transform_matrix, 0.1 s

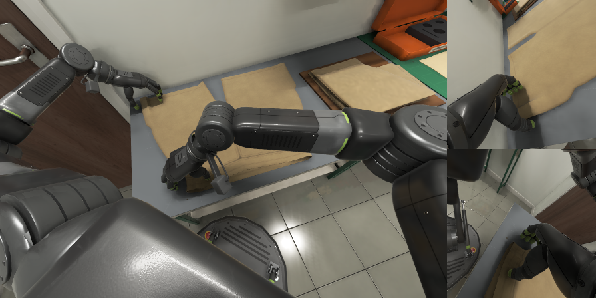R 208 219 22, 0 0 -100, -67 74 0, 77, tips 15 1 125, 21 93 125, 3 93 126, -13 94 122, -27 93 108. L 396 547 22, 0 0 -100, -81 58 0, 78, tips 15 0 124, 21 -93 125, 4 -93 125, -13 -93 122, -28 -94 107. Base. Head 29 52. Camera 146 40 452, 39 29 -87, 47 -88 -8
right matrix: -0.743 -0.670 0.003 0.208 -0.670 0.743 0.000 0.219 -0.002 -0.002 -1.000 0.022; gripper: 0.077; thumb: 0.015 0.001 0.125; index: 0.021 0.093 0.125; middle: 0.003 0.093 0.126; ring: -0.013 0.094 0.122; little: -0.027 0.093 0.108
left matrix: -0.584 -0.811 -0.002 0.396 -0.811 0.584 0.002 0.547 0.000 0.002 -1.000 0.022; gripper: 0.078; thumb: 0.015 0.000 0.124; index: 0.021 -0.093 0.125; middle: 0.004 -0.093 0.125; ring: -0.013 -0.093 0.122; little: -0.028 -0.094 0.107
base: 0.000 0.000 0.000
head: 0.498 0.902

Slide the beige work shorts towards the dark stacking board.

right matrix: -0.742 -0.670 0.003 0.208 -0.670 0.742 0.000 0.219 -0.002 -0.002 -1.000 0.019; middle: 0.004 0.093 0.126; little: -0.027 0.095 0.107
left matrix: -0.585 -0.811 -0.002 0.395 -0.811 0.585 0.002 0.548 -0.001 0.002 -1.000 0.020; thumb: 0.015 -0.001 0.124; index: 0.021 -0.092 0.125; little: -0.028 -0.096 0.107
